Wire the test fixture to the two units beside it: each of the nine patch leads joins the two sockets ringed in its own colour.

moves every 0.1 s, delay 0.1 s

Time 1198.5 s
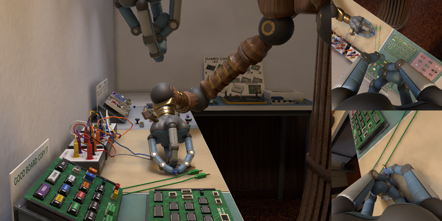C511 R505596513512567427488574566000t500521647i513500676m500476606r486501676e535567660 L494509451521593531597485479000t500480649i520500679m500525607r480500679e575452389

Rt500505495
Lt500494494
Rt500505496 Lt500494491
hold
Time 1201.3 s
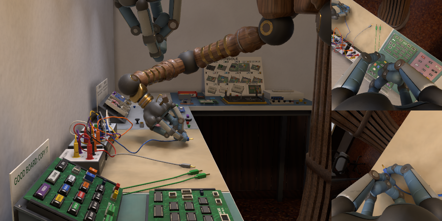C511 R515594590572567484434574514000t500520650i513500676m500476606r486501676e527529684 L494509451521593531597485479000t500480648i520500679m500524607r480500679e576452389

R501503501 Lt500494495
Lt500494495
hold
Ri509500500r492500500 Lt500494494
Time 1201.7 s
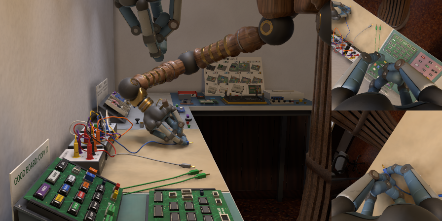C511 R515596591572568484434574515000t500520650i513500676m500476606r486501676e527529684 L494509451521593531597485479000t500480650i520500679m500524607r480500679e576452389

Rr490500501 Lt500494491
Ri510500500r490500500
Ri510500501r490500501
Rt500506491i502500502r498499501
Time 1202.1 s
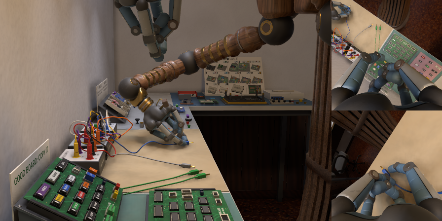C511 R515596591572568484434573515000t500520650i521500675m500476606r478501676e527529684 L494509451521593531597485479000t500480648i520500679m500524607r480500679e576452389

Ri498500502r502499502
Ri494500501r506499501 Lt500494494
Ri496500501r505500501 Lt500494495
Ri498500501r508500500 Lt500494495
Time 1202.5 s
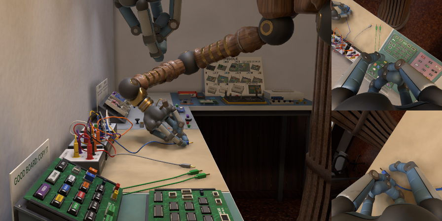C511 R515596591572568484434573515000t500521648i521500677m500476606r478500678e527529684 L494509451521593531597485479000t500480649i520500679m500525607r480500679e576452389

Rt500505494r504500501
Rt500505495r504501502
Rr500501502 Lt500494491
Rt500505496r498502501
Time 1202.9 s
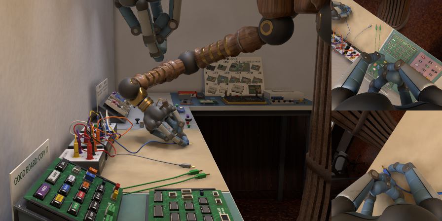C511 R515596591572568484434573515000t500520649i520500678m500475605r483499679e527529684 L494509451521593531597485479000t500480650i520500679m500524607r480500679e576452389

R501500500r494503500
R501499500t500506492r490504500
R501491499t500506491r490504500
R502482496r491503499 Lt500494494
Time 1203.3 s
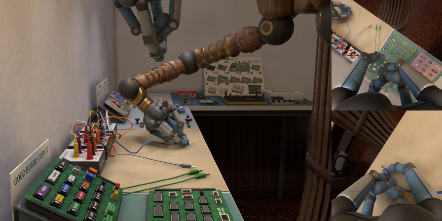C511 R515595591572568484434574515000t500520648i520500678m500476606r478502679e527528684 L494509451521593531597485479000t500480648i520500679m500524607r480500679e576452389

R503475487500501501500r500499499 Lt500494495
R504471477500502502500t500505494r505497500
R504473467500503503500t500505495r507497501 Lt500494494
R504478460501504503500e479491480
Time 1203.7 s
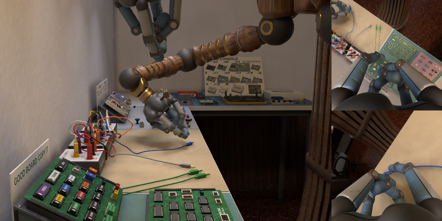C511 R516584583570570483432572516000t500521647i520500678m500475606r476501679e522524681 L494509451521593531597485479000t500480650i520500679m500524607r480500679e576452389

R501485456501505502500t500505496i500500501e477493476 Lt500494492
R496491454500505502500e478498473 Lt500494491
R492497455500506502500e479502470
R490501455499506502500e481504469
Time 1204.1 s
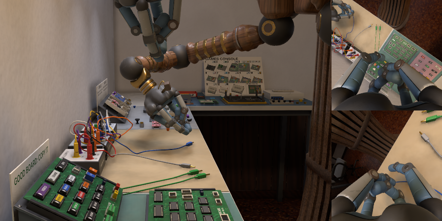C511 R515579565566572481431569521000t500520650i520500679m500475606r480500679e514522673 L494509451521593531597485479000t500480648i520500679m500524607r480500679e576452389

R489506456499506502500t500506492e483507468 Lt500494494
R488512458500506502500t500506491e485508469
R487517461500506501500t500506492e487510469 Lt500494495
R487519465499506501500e490511471 Lt500495495
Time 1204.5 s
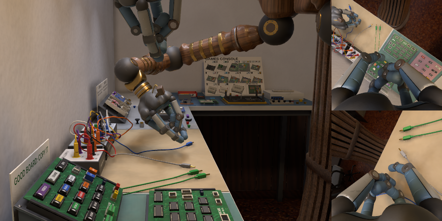C511 R509582543562574475432567528000t500521648i520500679m500476606r480500679e505525655 L494509451521593531597485479000t500480649i520500679m500524607r480500679e576452389

R490518473499504501500
R493515481499503501500t500505495
R496509490 Lt500494491
R499503497t500505496
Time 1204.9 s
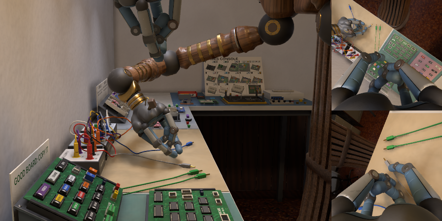C511 R505589531561574472433567532000t500520649i520500679m500475606r480500679e502528647 L494509451521593531597485479000t500480650i520500679m500524607r480500679e576452389

hold
R501500501 Lt500494493
Rt500506492
R501500501t500506491 Lt500494494
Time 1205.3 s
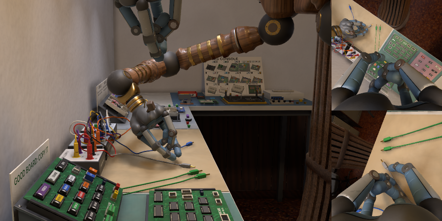C511 R504590531560574471433567532000t500520649i520500679m500476606r480500679e503528647 L494509451521593531597485479000t500480648i520500679m500524607r480500679e576452389

Lt500494495
hold
Lt500494495
R501499502t500505495 Lt500494494
Lt500494491
Rt500505496
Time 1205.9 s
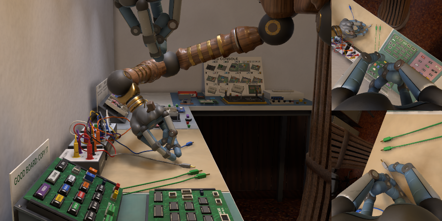C511 R504590531560574471433567532000t500520648i520500679m500475606r480500679e503528647 L494509451521593531597485479000t500480650i520500679m500524607r480500679e576452389

R501500501
hold
R505501499499500498500t500506492
R513503496498499495500t500506491 Lt500494494
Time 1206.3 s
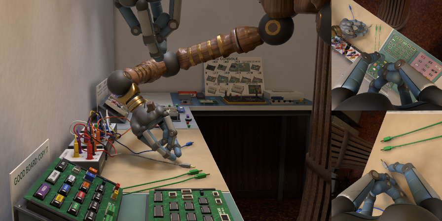C511 R505590531561574471433567532000t500520650i520500679m500476606r480500679e503529647 L494509451521593531597485479000t500480648i520500679m500524607r480500679e576452389

R518507495497498494500 Lt500494495
R517510495498498495500 Lt500494495
R511511497499498496500t500505494
R505508499499499498500t500505495
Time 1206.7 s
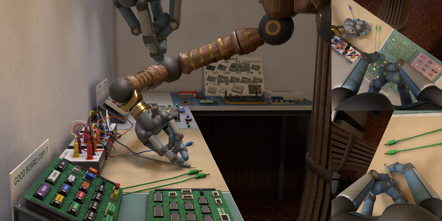C511 R511594529567568471438573528000t500521647i520500679m500475606r480500679e505536645 L494509451521593531597485479000t500480650i520500679m500524607r480500679e576452389

R502505500 Lt500494491
R501504501t500505496
Re499498499
hold
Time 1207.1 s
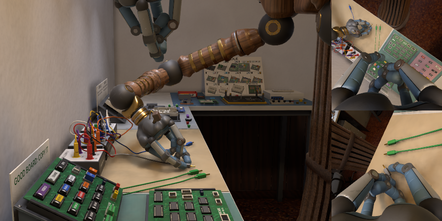C511 R512596528568567471439574527000t500520649i520499679m500475606r480499679e505537645 L494509451521593531597485479000t500480648i520500679m500524607r480500679e576452389

Rt500506491i500502499
Ri500503499r501502499 Lt500494494
Lt500494495
Ri500503499r501503499
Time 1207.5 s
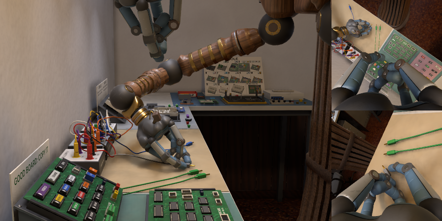C511 R512596528568567471439574527000t500521648i520500679m500476606r480499679e505536645 L494509451521593531597485479000t500480648i520500679m500525607r480500679e576452389

Ri500503500 Lt500494494
Rt500505495i483501492r518501491
Ri482500490r519501489 Lt500494491
Rt500505496i484500491
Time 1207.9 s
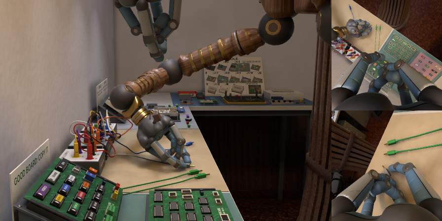C511 R512596528568567471439574527000t500520648i514501676m500475606r487501676e505536645 L494509451521593531597485479000t500480650i520500679m500524607r480500679e576452389

hold
Rr512500493
Rt500506492
Lt500494494
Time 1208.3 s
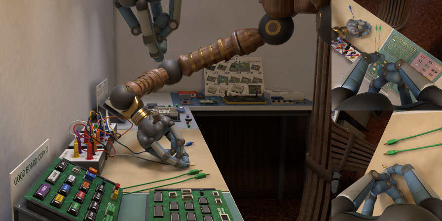C511 R512596528568567471439574527000t500520649i514501676m500476606r487501675e505536645 L494509451521593531597485479000t500480648i520500679m500524607r480500679e576452389

Lt500494495
Lt500494495
hold
hold
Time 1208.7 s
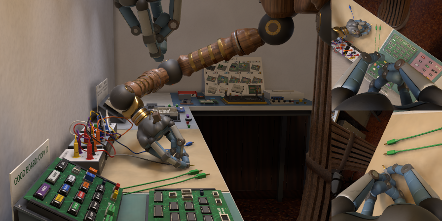C511 R512596528568567471439574527000t500521648i514501676m500475606r487501675e505536645 L494509451521593531597485479000t500480650i520500679m500524607r480500679e576452389

R502491503501499503500 Lt500494491
R503481506502497506500
R503470512503494509500
R503463518504491511500e488460506
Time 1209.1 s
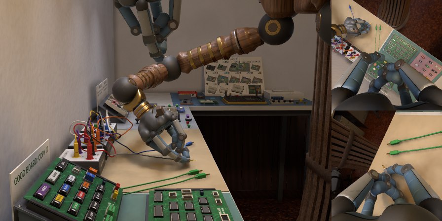C511 R513589531564573476431568526000t500520648i514501676m500476606r487501675e503529647 L494509451521593531597485479000t500480648i520500679m500524607r480500679e576452389

R502459525504490512500
R501460531504489512500 Lt500494494
R500462535503489511500 Lt500494495
R498464538502489510500 Lt500494495
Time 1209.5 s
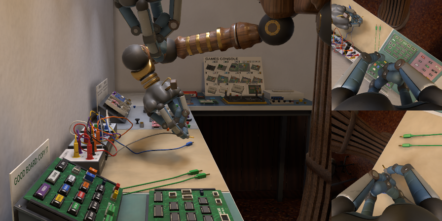C511 R512572544551585489416552517000t500520648i514501676m500476606r487501675e501511654 L494509451521593531597485479000t500480649i520500679m500525607r480500679e576452389

R496467540502488510500e505466520
R494470541502487511500e508467523
R490473542501487511500e511471523 Lt500494491
R488477543501486512500
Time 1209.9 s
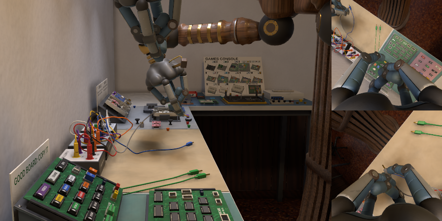C511 R509559562536593499407536502000t500520648i514501676m500475606r487501675e505496665 L494509451521593531597485479000t500480649i520500679m500524607r480500679e576452389

R485481543500486512500
R483483543499486512500
R482486543499486512500e524488532
R481488542498486512500e527489532 Lt500494494
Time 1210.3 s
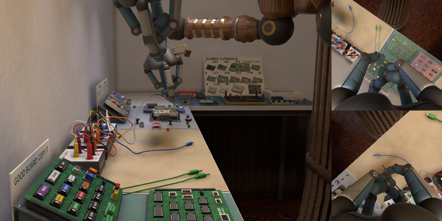C511 R501552581517598503404518481000t500520648i514501676m500476606r487501675e515490680 L494509451521593531597485479000t500480648i520500679m500524607r480500679e576452389

R480490540497487512500 Lt500494495
R480492540497487513500
R479495538496487513500 Lt500494494
R478496536495487513500
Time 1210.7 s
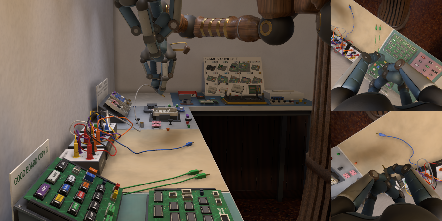C511 R490548599498600499408498461000t500520648i514501676m500475606r487501675e531491695 L494509451521593531597485479000t500480650i520500679m500524607r480500679e576452389

R478498535494487513500e539515529 Lt500494492e496501501
R478499533494488512500 Lt500494491
R478501531493488512500
R477503529492488512500
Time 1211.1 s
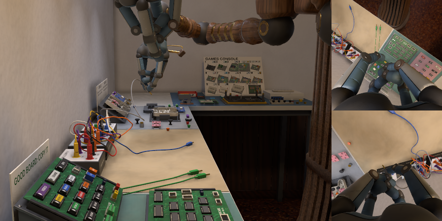C511 R479548613481597487420477445000t500520648i514501676m500476606r487501675e549500707 L494509451521593531597485479000t500480648i520500679m500524607r480500679e576452389

R476504527491488512500 Lt500494494
R475506525491489512500e535533511
R475508524490489512500 Lt500494495
R474508521489489511500 Lt500494495
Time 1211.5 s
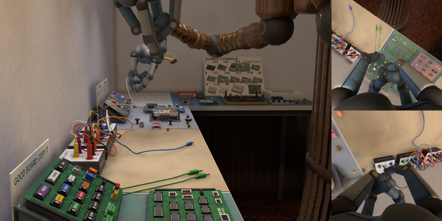C511 R468551624469590469437456436000t500520648i514501676m500476606r487501675e565515712 L494509451521593531597485479000t500480650i520500679m500524607r480500679e575452389

R473510517489489510500
R472512513489488510500
R470516505488488510500 Lt500494491
R469520498488489509500e491535483 Lt500494491
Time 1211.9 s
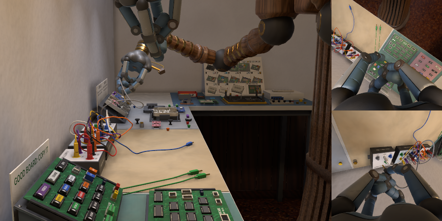C511 R454556629464577448456437436000t500520648i514501676m500475606r487501675e570532708 L494509451521593531597485479000t500480650i520500679m500524607r480500679e575452389

R472528492490491507500e488532482
R477533490492493505500e489532480
R486531492495496504500e493526484
R495523496498498502500e499517490 Lt500494494
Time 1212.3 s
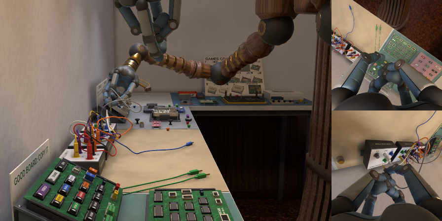C511 R444569626465567435469426440000t500520648i514501676m500476606r487501675e566545701 L494509451521593531597485479000t500480648i520500679m500524607r480500679e575452389

R500512499e500508495 Lt500494495
R501504499e499502498
R501501499500501500500e499500500 Lt500494494
hold
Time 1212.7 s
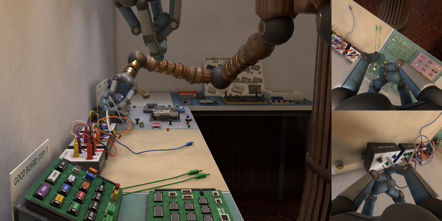C511 R443573625465566434470425441000t500520648i514501676m500475606r487501675e566548700 L494509451521593531597485479000t500480650i520500679m500524607r480500679e576452389

Lt500494491
hold
hold
hold
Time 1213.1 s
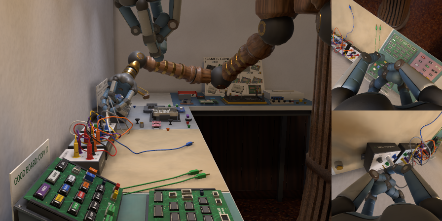C511 R443573625465567434469425441000t500520648i514501676m500476606r487501675e566547700 L494509451521593531597485479000t500480648i520500679m500524607r480500679e575452389

hold
R502498499 Lt500494494
Lt500494495
hold
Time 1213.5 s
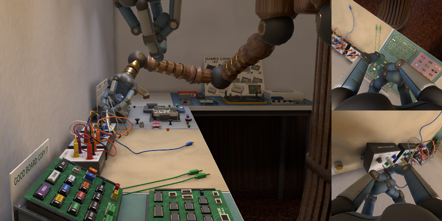C511 R443572625465567434469425441000t500520648i514501676m500476606r487501675e566547700 L494509451521593531597485479000t500480650i520500679m500525607r480500679e575452389

Lt500494494
hold
R500501500499500501500 Lt500494491
R500504500498499502500
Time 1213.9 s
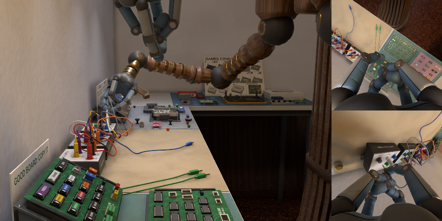C511 R443572625465566434470425441000t500520648i514501676m500475606r487501675e566547700 L494509451521593531597485479000t500480650i520500679m500524607r480500679e575452389

R501506500498499501500
R501507500
R500507500
R500505500 Lt500494494
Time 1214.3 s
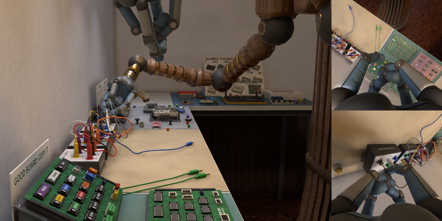C511 R443576625465565432471424442000t500520648i514501676m500476606r487501675e567551698 L494509451521593531597485479000t500480648i520500679m500524607r480500679e575452389

R501503500 Lt500494495
R501502500
R501502500 Lt500494495
Lt500494494
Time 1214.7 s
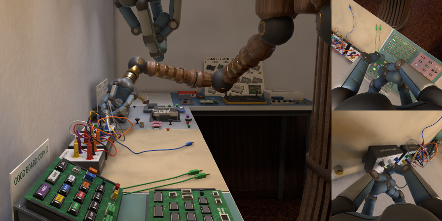C511 R443577625465565432471424442000t500520648i514501676m500475606r487502675e567552698 L494509451521593531597485479000t500480650i520500679m500524607r480500679e575452389

R501500500 Lt500494491
hold
hold
R501503500
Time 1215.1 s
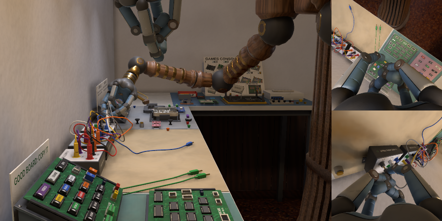C511 R443577625465565432471424442000t500520648i514501676m500476606r487502675e567552698 L494509451521593531597485479000t500480648i520500679m500524607r480500679e575452389

R501506500
R501507500 Lt500494494
R501507500 Lt500494495
R501508500
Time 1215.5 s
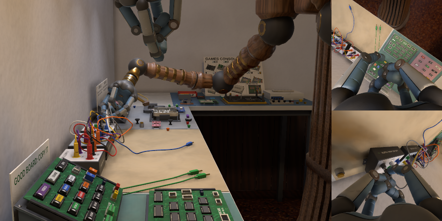C511 R443579625465564432471423442000t500520648i513503675m500476606r487503675e568553697 L494509451521593531597485479000t500480649i520500679m500525607r480500679e575452389

R500508499500500500500 Lt500494494
R500506499
R500506499 Lt500494492
Lt500494491
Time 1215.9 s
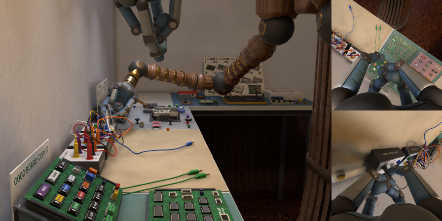C511 R443581625464564432471423443000t500520648i513505675m500475606r487505675e568554697 L494509451521593531597485479000t500480650i520500679m500524607r480500679e575452389

hold
R501503499
R501502499 Lt500494494
hold
Lt500494495
Lt500494495
hold
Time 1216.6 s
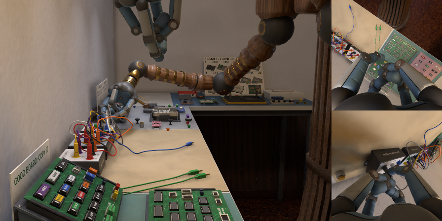C511 R443581625464564432471423443000t500520648i513505675m500476606r487505675e568554697 L494509451521593531597485479000t500480650i520500679m500524607r480500679e575452389

Rt500506494i509500500r492500500
Rr490500500 Lt500494491
Rt500505495i510500500 Lt500494491
Rt500505495i510499501r490499500
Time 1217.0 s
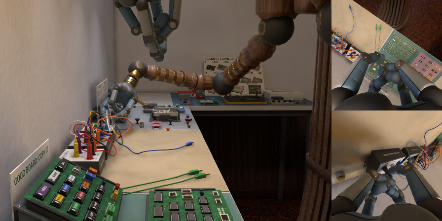C511 R443582625465564432471423443000t500520649i519504674m500475606r481505675e568554696 L494509451521593531597485479000t500480649i520500679m500524607r480500679e575452389

Rt500508489i503499501r497498501
Ri499498502r501498502
Rt500507490i494497501r506497501 Lt500494494
Rt500505493i494497502r505498502 Lt500494495
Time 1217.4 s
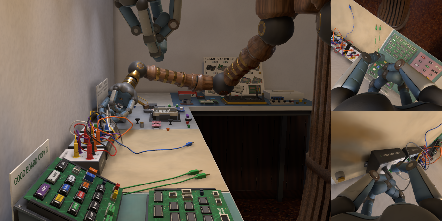C511 R443582625465564432471423443000t500521647i524503676m500476606r477503676e568554696 L494509451521593531597485479000t500480648i520500679m500524607r480500679e576452389

Ri497498502r502498502
Rt500505494i499499502 Lt500494494
Rr500499501
Rt500505495 Lt500494491
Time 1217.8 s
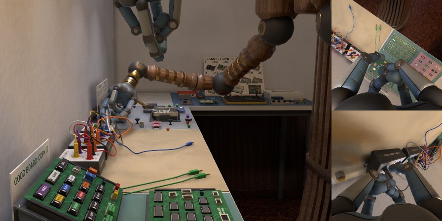C511 R443582625465564432471423443000t500520648i520500679m500475606r480500679e568554696 L494509451521593531597485479000t500480649i520500679m500524607r480500679e575452389

Rt500505495
R501498501t500505496
R504491506e500493505
R507483512501500500500
R510473519504500498500t500506492 Lt500494494
R513467521508500495500t500506491 Lt500494495
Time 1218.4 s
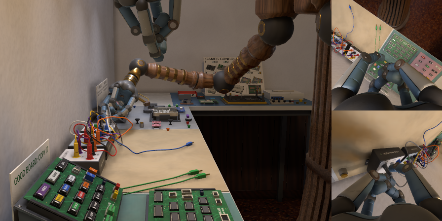C511 R445577629465566433471425441000t500520650i520500679m500476606r480500679e570549700 L494509451521593531597485479000t500480648i520500679m500525607r480500679e575452389

R517467515512501493500e494457521
R522471504514503492500e492453519 Lt500494494
R526477490515505492500t500506494e491456515
R528485478515507491500 Lt500494491
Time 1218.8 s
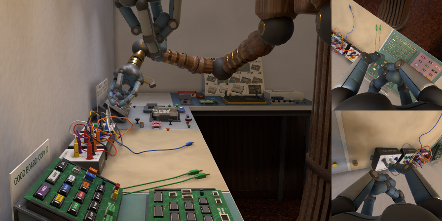C511 R452565634470578445462437432000t500521647i520500679m500476606r480500679e569535707 L494509451521593531597485479000t500480650i520500679m500524607r480500679e575452389

R529490470514508490500t500505495
R530492466513508490500t500505495
R530494463513508490500t500505495
R529495461513509490500e456464487
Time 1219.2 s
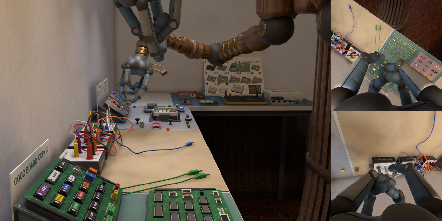C511 R466560621477593470444463426000t500520649i520500679m500476606r480500679e557515709 L494509451521593531597485479000t500480648i520500679m500524607r480500679e575452389

R528497458512509489500t500506492e449466479 Lt500494494
R528499456512509489500t500506491e444472470 Lt500494495
R526501454511509489500t500506492e443477464
R524502453510508488500e443480457 Lt500494495
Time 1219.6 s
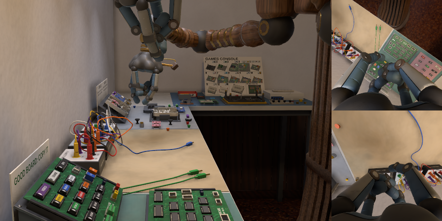C511 R479560603490599491430486430000t500521647i520500679m500476606r480500679e534502697 L494509451521593531597485479000t500480650i520500679m500525607r480500679e575452389

R522503453510508488500 Lt500494494
R521504453509508489500t500505494 Lt500494491
R520505453508508489500t500505495
R519506453508508488500t500505495e459486443
